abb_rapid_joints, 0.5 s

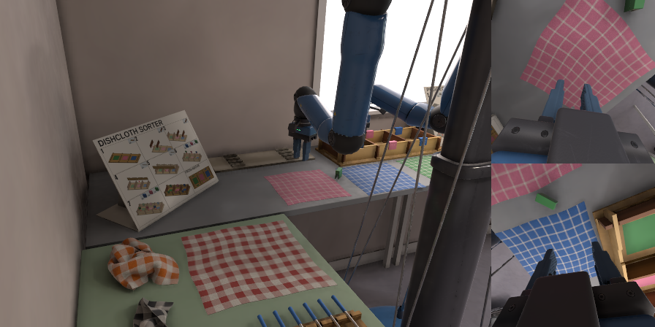R joints -22 6 101 0 -107 -57, 443 -69 131, 0 0 -100, 98 -20 1, 59. L joints -5 -2 107 0 -105 -59, 421 184 112, 0 0 -100, -90 -44 0, 30. Torso joints 787. Base. Camera -774 823 629, 87 -31 -38, -33 -94 0
T_ROB_R: MoveAbsJ [-22.1,6.2,101.2,-0.2,-107.2,-56.5], vmax, fine, tool0;
T_ROB_R: g_MoveTo 59.4;
T_ROB_L: MoveAbsJ [-5.3,-1.9,107.2,-0.1,-105.1,-58.7], vmax, fine, tool0;
T_ROB_L: g_MoveTo 30.1;
Set_torso [787.0];
Set_base [0.0,0.0,0.0];

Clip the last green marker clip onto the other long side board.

T_ROB_R: MoveAbsJ [-27.1,6.7,98.2,-0.3,-104.7,-70.3], vmax, fine, tool0;
T_ROB_R: g_MoveTo 52.4;
Set_base [-0.1,0.2,0.0];
